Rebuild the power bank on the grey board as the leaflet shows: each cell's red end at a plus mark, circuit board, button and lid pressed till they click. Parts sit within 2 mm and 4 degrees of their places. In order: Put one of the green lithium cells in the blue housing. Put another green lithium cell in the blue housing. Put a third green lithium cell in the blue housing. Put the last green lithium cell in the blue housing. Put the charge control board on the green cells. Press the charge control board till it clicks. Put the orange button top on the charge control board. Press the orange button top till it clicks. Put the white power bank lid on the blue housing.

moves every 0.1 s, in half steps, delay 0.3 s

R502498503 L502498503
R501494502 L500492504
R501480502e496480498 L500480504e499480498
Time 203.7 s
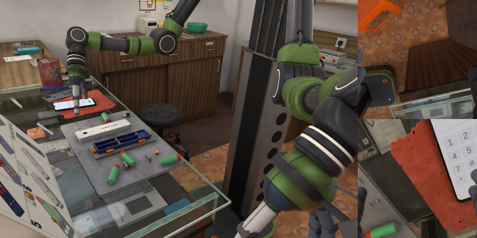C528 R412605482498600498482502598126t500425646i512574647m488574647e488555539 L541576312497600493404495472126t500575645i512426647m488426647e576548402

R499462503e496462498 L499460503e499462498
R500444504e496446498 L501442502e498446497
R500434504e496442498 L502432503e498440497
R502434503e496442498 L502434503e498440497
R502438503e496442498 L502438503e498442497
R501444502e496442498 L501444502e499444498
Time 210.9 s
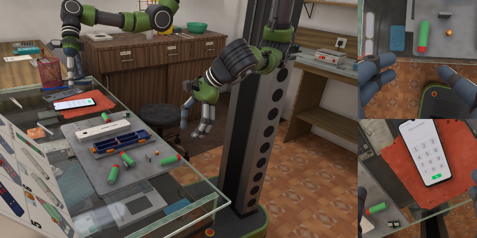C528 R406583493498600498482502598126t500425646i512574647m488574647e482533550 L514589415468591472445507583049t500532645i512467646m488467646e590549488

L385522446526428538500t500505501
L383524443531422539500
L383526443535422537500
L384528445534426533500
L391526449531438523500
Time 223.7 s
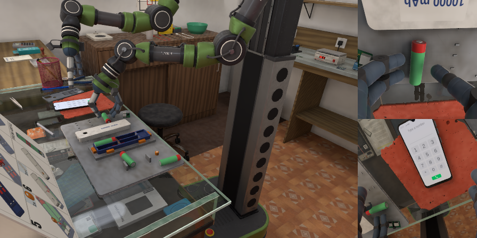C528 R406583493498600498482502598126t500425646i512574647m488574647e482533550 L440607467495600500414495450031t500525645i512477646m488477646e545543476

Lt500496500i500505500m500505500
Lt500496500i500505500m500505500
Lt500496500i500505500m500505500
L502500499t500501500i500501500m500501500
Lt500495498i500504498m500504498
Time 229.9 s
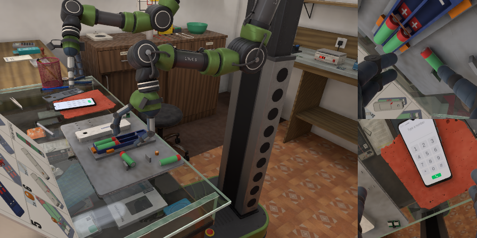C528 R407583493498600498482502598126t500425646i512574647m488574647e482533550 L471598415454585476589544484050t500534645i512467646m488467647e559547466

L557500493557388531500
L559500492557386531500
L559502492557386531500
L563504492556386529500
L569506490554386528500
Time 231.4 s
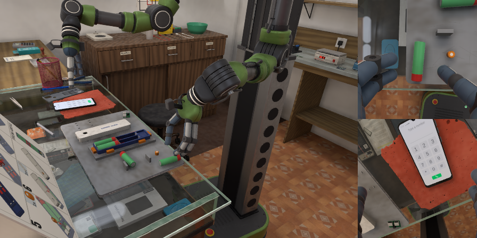C528 R406583493498600498482502598126t500425646i512574647m488574647e482533550 L504600410467590473449507586050t500534645i512467646m488467647e584550478

L500500500503500498500t500495500i500505500m500505500
L499502498507500493500
L495508496516500481500t500495500i500505500m500505500
L489516493527500467500t500495500i500505500m500505500
L487526490534500456500t500495500i500505500m500505500
L485534488539500453500t500495500i500505500m500505500
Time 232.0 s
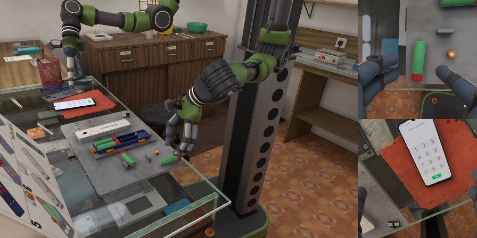C528 R407583493498600498482502598126t500425646i512574647m488574647e482533550 L504601410468591474449507586044t500531645i512470647m488470647e583550478

L489534490533500458500t500495500i500505500m500505500
L492530495521500473500t500495500i500505500m500505500
L499520498t500495500i500505500m500505500
Lt500495500i500505500m500505500
Lt500495500i500505500m500505500
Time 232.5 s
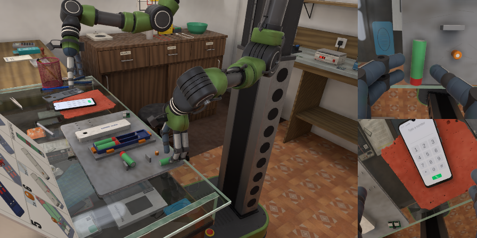C528 R406583493498600498482502598126t500425646i512574647m488574647e482533550 L502607408494600495450501586030t500524645i512477647m488477647e570549462

L501500502t500495500i500505500m500505500
Lt500495500i500505500m500505500
Lt500499500i500501500m500501500
L501500502t500494497i500505498m500505498
Lt500489495i500509496m500509496
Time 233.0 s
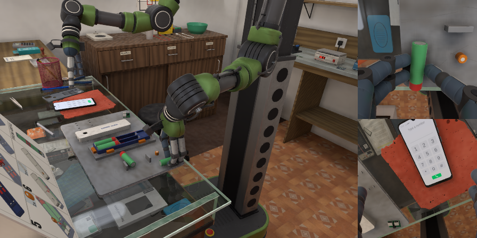C528 R407583493498600498482502598126t500425646i512574647m488574647e482533550 L502609408500600499450501586016t500517645i512484647m488484647e567548458

Lt500486493i500511495m500511495
Lt500487494
Lt500487495i500512496m500512496
hold
L501496502
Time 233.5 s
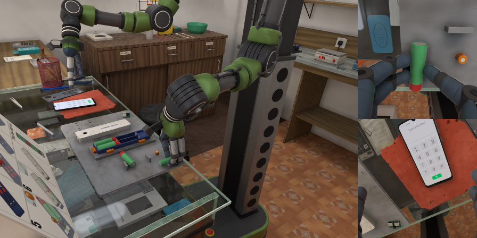C528 R406583493498600498482502598126t500425646i512574647m488574647e482533550 L502610408500600499450501586012t500515644i512485646m488485646e567548458

L501488502
L499474503498504504500
L490460513487520517500
L479454523472540534500
L468458536457562545500
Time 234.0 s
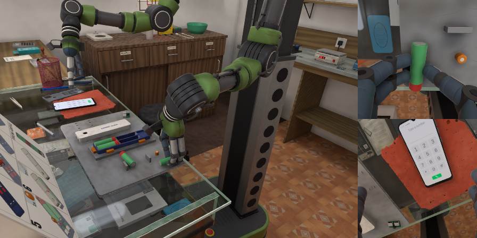C528 R406583493498600498482502598126t500425646i512574647m488574647e482533550 L501609408500600499450501587012t500514644i512485647m488485647e567548458

L461466540445578548500
L460476541442590536500
L458484538442600520500
L459490532446606500500
L461496529448610485500
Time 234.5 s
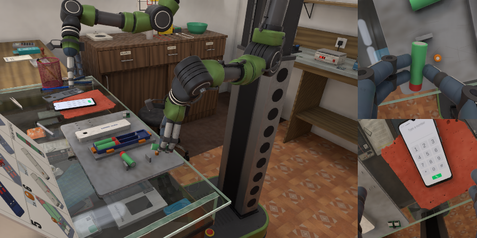C528 R407583493498600498482502598126t500425646i512574647m488574647e482533550 L495601412472594480482515597012t500514644i512485647m488485647e574550467

L463496528450610477500
L466496528450608472500
L467496530450608472500
L468496529448608473500
L466496528448608473500
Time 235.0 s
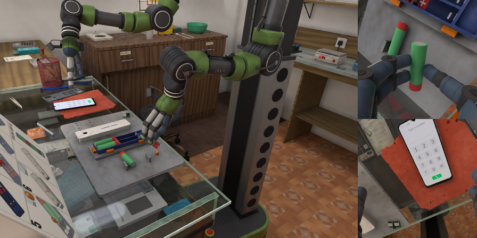C528 R406583493498600498482502598126t500425646i512574647m488574647e482533550 L486599418456586474551548572012t500514644i512485647m488485647e574550470

L466496528448608473500
L463496528451608469500
L461498529455608462500
L453496531467604450500
L448496534478598438500
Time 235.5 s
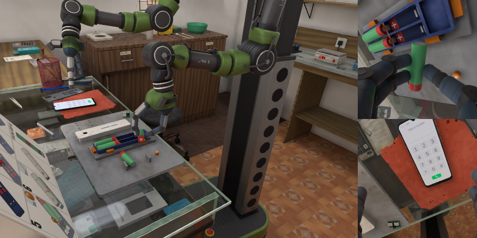C528 R406583493498600498482502598126t500425646i512574647m488574647e482533550 L479599424454586477588546496012t500514644i512485647m488485647e569550470

L445496534490586431500
L452500532500574432500
L464504525506552445500
L480510517506532464500
L491508508505516481500
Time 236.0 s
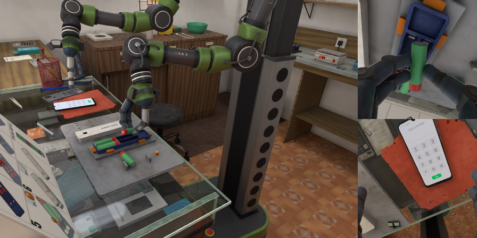C528 R406583493498600498482502598126t500425646i512574647m488574647e482533550 L469599430477597487572508431012t500514644i512485647m488485647e556547469

hold
L503500501
hold
hold
hold
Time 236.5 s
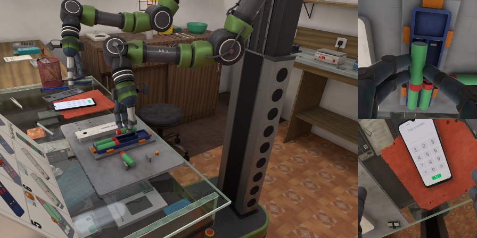C528 R406583493498600498482502598126t500425646i512574647m488574647e482533550 L465601433497600493557496418012t500514644i512485647m488485647e542542468

hold
L503502501500500507500
L504506500500502512500
L504510500
L504512500500500507500t500488496i500512495m500512495
L503512501
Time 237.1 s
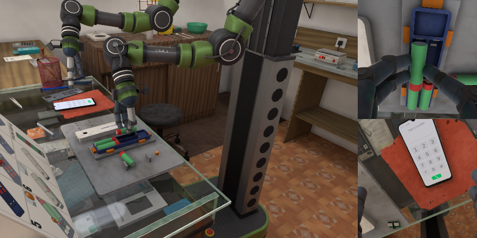C528 R406583493498600498482502598126t500425646i512574647m488574647e482533550 L465601433496600494557497418012t500514644i512485647m488485647e543542468

L503512501
hold
L504504502
hold
hold
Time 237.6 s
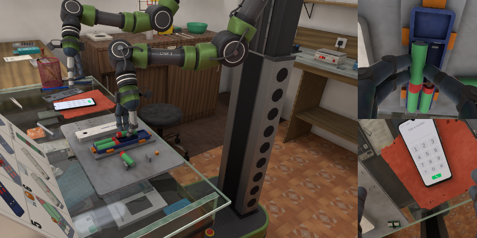C528 R406583493498600498482502598126t500425646i512574647m488574647e482533550 L466604433491599493557500418012t500515645i512486646m488486646e545543468

hold
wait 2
Lt500491496i500509496m500509496
L503500501t500497499i500503499m500503499
Lt500501500i500499500m500499500
L503498501t500502500i500498500m500498500
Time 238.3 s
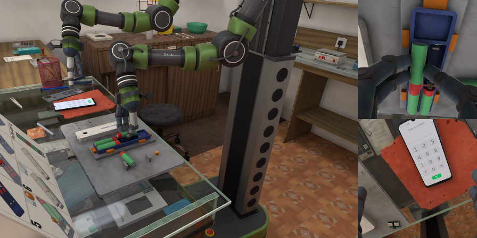C528 R406583493498600498482502598126t500425646i512574647m488574647e482533550 L466604433491599493557500418012t500515645i512486646m488486646e546543468

L503488501t500503500i500497500m500497500
L504474500498504504500t500504500i500496500m500496500
L508462490489514523500t500511500i500488500m500488500
L514456480477528542500t500515500i500484500m500484500
L521464466463550554500
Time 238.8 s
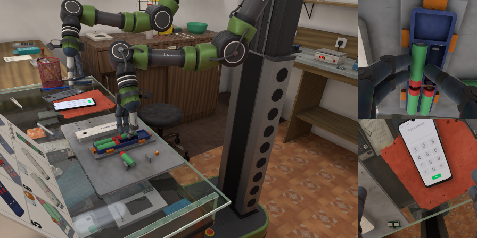C528 R406583493498600498482502598126t500425646i512574647m488574647e482533550 L466604433491599493557500418017t500518645i512484646m488484646e546543468

L525474457452570551500t500507500i500493500m500493500
L525486452443588530500
L522496451439600507500
L516502450436604488500
L516508450438604475500
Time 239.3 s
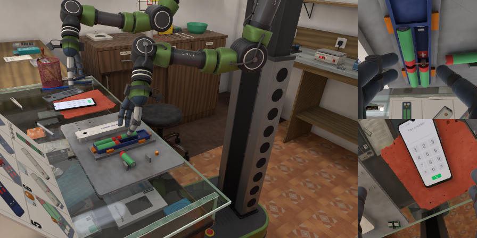C528 R406583493498600498482502598126t500425646i512574647m488574647e482533550 L467597428464592482537496407049t500533645i512468647m488467647e566549472

L516512450444596471500
L516516450453584470500
L516514453464564475500
L513514459473546479500
L508508471484528486500
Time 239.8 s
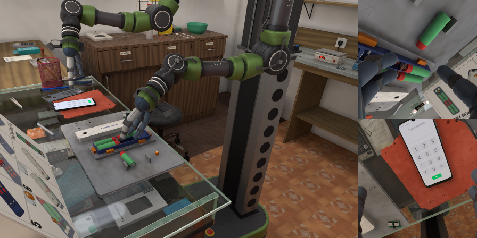C528 R406583493498600498482502598126t500425646i512574647m488574647e482533550 L471598418455586477467460415050t500534645i512467647m488467647e583551476

L505504485
hold
hold
hold
L503498501
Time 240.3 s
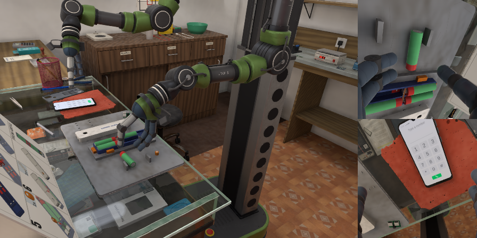C528 R406583493498600498482502598126t500425646i512574647m488574647e482533550 L473601410460588476436454438050t500534645i512467647m488467647e583551476

L502500499501500497500t500495500i500505500m500505500
L499502498505500492500
L493506497510500482500t500495500i500505500m500505500
L489512493520500464500t500495500i500505500m500505500
L483520492528500450500t500495500i500505500m500505500
L479526489534502441500t500495500i500505500m500505500
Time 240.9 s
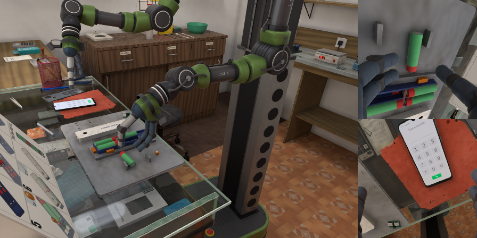C528 R406583493498600498482502598126t500425646i512574647m488574647e482533550 L473601410461589476435455439043t500531645i512470647m488470647e582551476

L480530491532502445500t500495500i500505500m500505500
L489528493524502462500t500495500i500505500m500505500
L496524498512500478500t500495500i500505500m500505500
Lt500495500i500505500m500505500
Lt500495500i500505500m500505500
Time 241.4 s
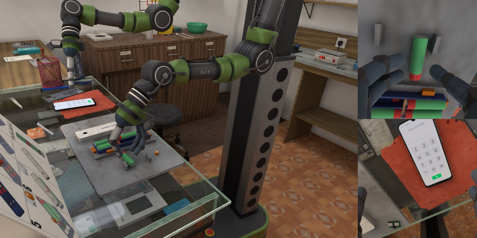C528 R406583493498600498482502598126t500425646i512574647m488574647e482533550 L470606409491599494426489434029t500523645i512477647m488477647e564548466

L504500502t500495500i500505500m500505500
Lt500495500i500505500m500505500
Lt500501500i500505500m500501500
Lt500496498i500503499m500504498
L501500502t500490496i500507497m500508497
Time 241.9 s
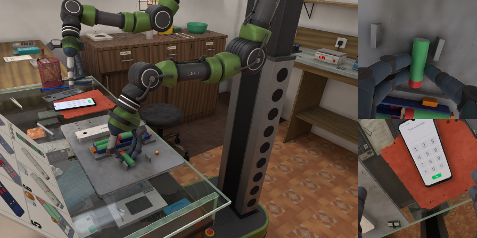C528 R407583493498600498482502598126t500425646i512574647m488574647e482533550 L470609408500600500425500433015t500516646i512484647m488484647e558547462

Lt500484493i500510495m500512495
Li500511495
hold
Lm500512496
hold
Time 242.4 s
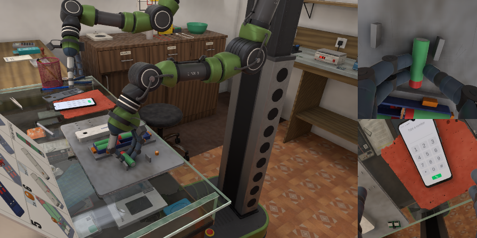C528 R406583493498600498482502598126t500425646i512574647m488574647e482533550 L470609408501600500425500433012t500515645i512486647m488485647e558547462

L501492502
L501480502499498503500
L502462511496484512500
L502446522490464525500
L503448536489436532500
L502458546495410534500
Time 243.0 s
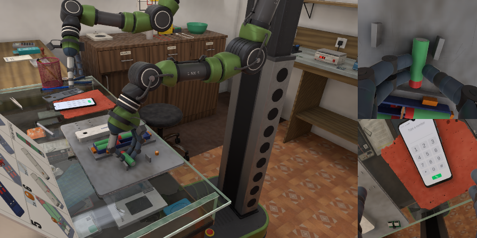C528 R406583493498600498482502598126t500425646i512574647m488574647e482533550 L470609408500600500426500433012t500514645i512486646m488485647e558547463

L500472549504394530500
L496482547513384525500
L495488545522380517500
L494492544531380509500
L496494543542390500500
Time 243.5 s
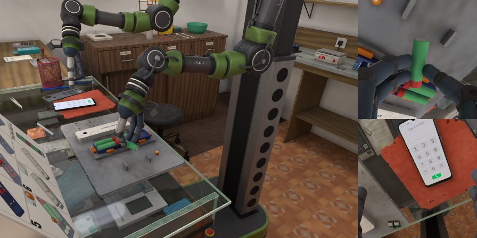C528 R407583493498600498482502598126t500425646i512574647m488574647e482533550 L470600415484598492463486408012t500514645i512486646m488485647e565549469

L497496542550406493500
L499502533548430490500
L500510523536456490500
L501512513522476494500
L501508506511490495500
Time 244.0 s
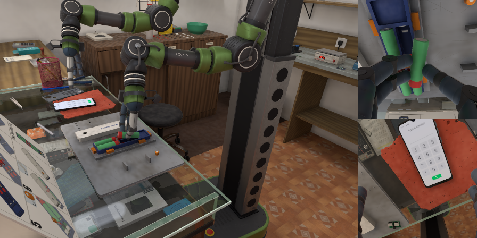C528 R406583493498600498482502598126t500425646i512574647m488574647e482533550 L468599424481598499541507409012t500514645i512486646m488485647e554546467

hold
hold
hold
L504504500505502509500
L505510497508504516500
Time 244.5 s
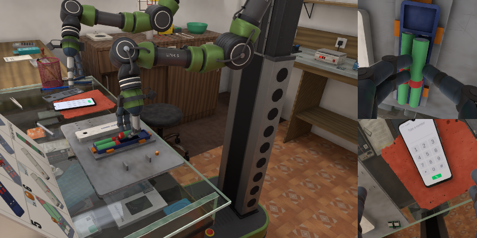C528 R406583493498600498482502598126t500425646i512574647m488574647e482533550 L468600427485598512559519422012t500514645i512486646m488485647e548544464

L506514499
L504512500
L503510501
L503508501
L503504501
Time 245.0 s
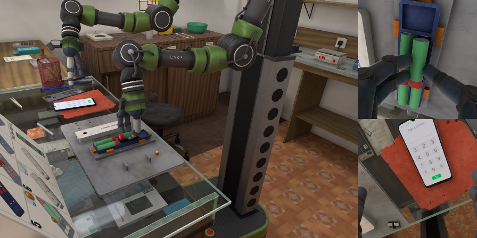C528 R406583493498600498482502598126t500425646i512574647m488574647e482533550 L468602427479597515557525421012t500514645i512486646m488485647e551545464

L504500502t500487495i500512495m500513495
hold
hold
hold
hold
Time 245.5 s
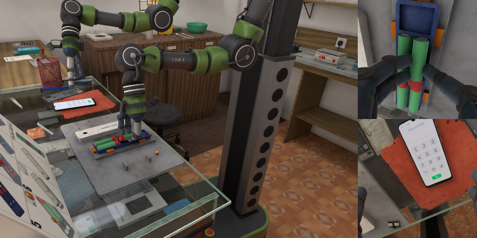C528 R406583493498600498482502598126t500425646i512574647m488574647e482533550 L468604427478596516556526421012t500514645i512486646m488485647e552545464

L503500501t500493498i500506498m500506498
Lt500501500i500501500m500501500
L503500501t500501500i500498500m500498500
L503498501t500502500i500497500m500497500
L503488501t500503500i500496500m500496500
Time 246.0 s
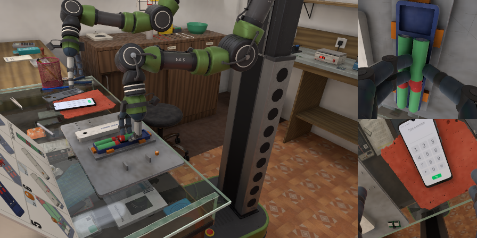C528 R406583493498600498482502598126t500425646i512574647m488574647e482533550 L468604427478596516556526421012t500515645i512486646m488485647e552545464

L501478506496500505500t500510500i500489500m500490500
L499470529481500519500t500510500
L496470559463502535500
L492478594451508546500
L489488619449518548500
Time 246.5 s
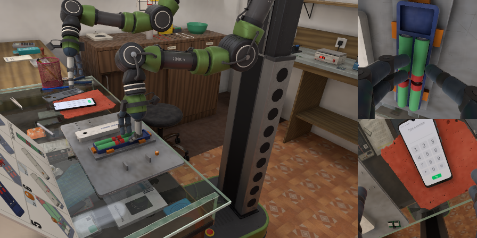C528 R406583493498600498482502598126t500425646i512574647m488574647e482533550 L468602427478596515556525421023t500520645i512481647m488480647e552545464

L485498632461528536500
L481504636474536523500
L477508634486538508500
L477510631493538500500
L478512621499534494500
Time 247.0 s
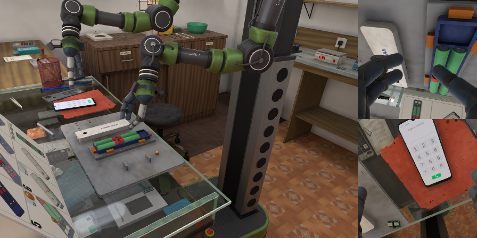C528 R407583494498600498482502598126t500425646i512574647m488574647e482533550 L466599444454588491544514412036t500527645i512474646m488474647e570550474

L484512608502528492500
L489508582504518491500
L493504558503512493500
L496502531
L499502514
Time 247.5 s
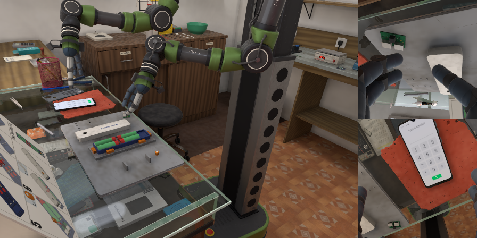C528 R406583493498600498482502598126t500425646i512574647m488574647e482533550 L460601470451587497521509403037t500527645i512474646m488474647e570550477

L502500503502500499500
hold
hold
hold
L502490499
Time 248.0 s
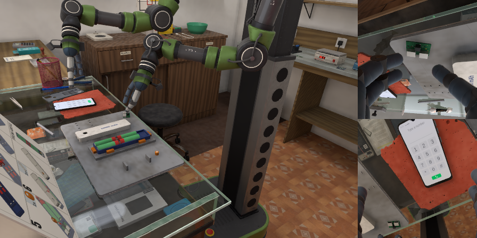C528 R406583493498600498482502598126t500425646i512574647m488574647e482533550 L459602478454589501516509402037t500527645i512474646m488474647e568549478

L500484500
L500490500
L500502500
L502508499
hold
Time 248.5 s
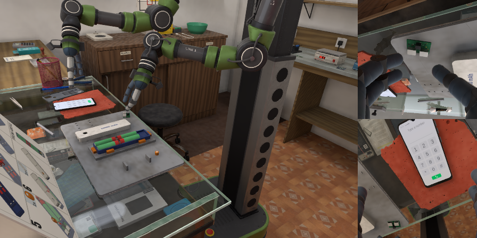C528 R406583493498600498482502598126t500425646i512574647m488574647e482533550 L459600478454589501517510402037t500527645i512474646m488474647e567549478

hold
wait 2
L503492501502500499500
L501486502
L500492500
L500504500
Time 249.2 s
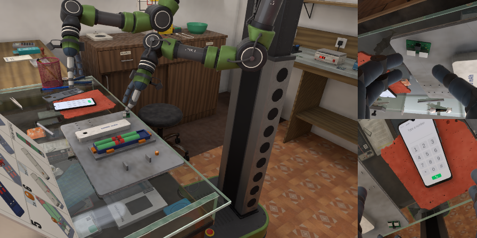C528 R406583493498600498482502598126t500425646i512574647m488574647e482533550 L459601478454589501517510402037t500527645i512474646m488474647e567549478

L503508501
L503506501
hold
hold
hold
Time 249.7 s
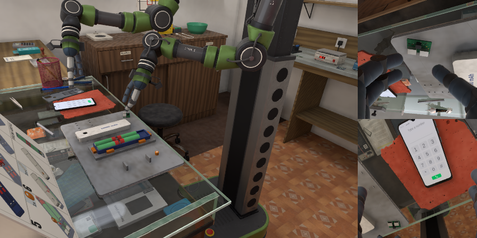C528 R406583493498600498482502598126t500425646i512574647m488574647e482533550 L459601478454589501517510402037t500527645i512474646m488474647e567549478

L500502500500500493500
L496504500498500482500
L488512500499500463500
L481518500497500445500
L477526500498500436500
L478530502498500436500
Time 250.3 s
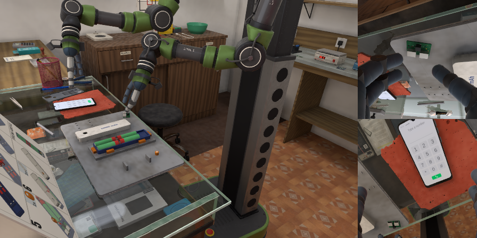C528 R406583493498600498482502598126t500425646i512574647m488574647e482533550 L459602478457590501517510402037t500527645i512474646m488474647e565549479

L487530501498500452500
L496526500
hold
hold
L504500500
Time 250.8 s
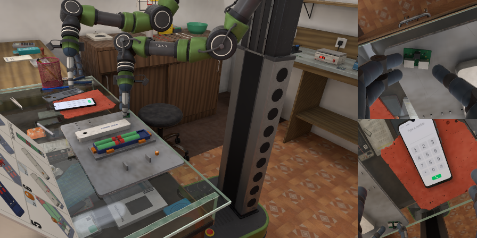C528 R406583493498600498482502598126t500425646i512574647m488574647e482533550 L455608478495600500519501402037t500527645i512474646m488474647e540540482

hold
hold
hold
hold
Lt500496500i500504500m500505500
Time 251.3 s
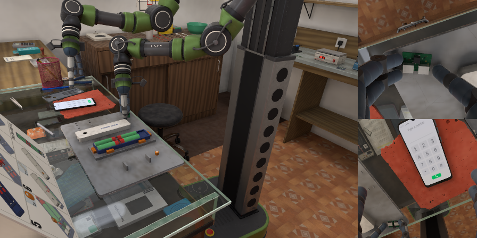C528 R407583493498600498482502598126t500425646i512574647m488574647e482533550 L455610478500600500519500402037t500527645i512474646m488474647e537539482

L504502500i500505500
Lt500495500m500506500
Lt500495500i500505500m500506500
L503502498t500501500i500505500
Lt500499500i500501500m500502499
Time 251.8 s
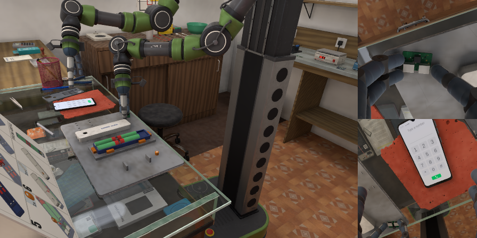C528 R406583493498600498482502598126t500425646i512574647m488574647e482533550 L455610478500600500519500402031t500525645i512477646m488476647e537539482

Lt500495498i500502499m500505498
Lt500492498i500503499m500506498
Li500504499
hold
L503494498
L503482498498498501500
L509468492499486514500i500505498
L518454480500466535500
